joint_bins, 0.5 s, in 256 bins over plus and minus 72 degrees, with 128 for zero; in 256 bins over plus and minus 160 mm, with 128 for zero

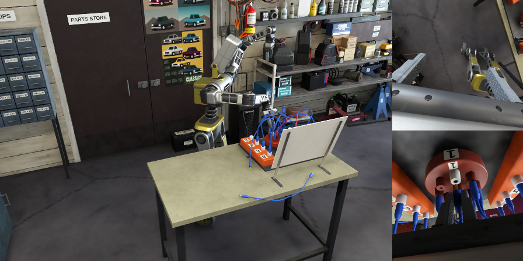R joints 95 8 -108 95 68 -93 129, 472 -42 137, 41 -35 -85, 65 76 0, 15. L joints -4 134 34 83 135 -116 19, 326 359 522, 0 0 -100, 0 -100 0, 110. Torso joints 476. Base. Camera 864 -2093 1151, -39 80 -45, 91 42 -4

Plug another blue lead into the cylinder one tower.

127 126 125 128 124 127 132 0 128 128 128 128 128 128 128 255 128 128 128 128
